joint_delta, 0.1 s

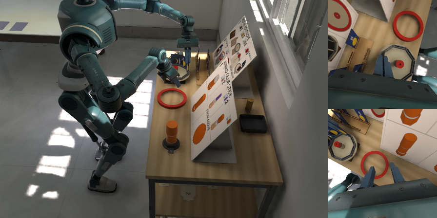R joints 65 60 -65 123 -110 73 23, 455 -181 160, 38 28 -88, 61 -79 1, 43. L joints 70 36 -74 88 -90 68 -37, 523 76 110, 7 -49 -87, -99 -12 -2, 2. Torso joints 388. Base. Camera 443 -1404 1087, -2 74 -67, 100 4 2

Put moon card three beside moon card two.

L503555472594409441703498 B500500500
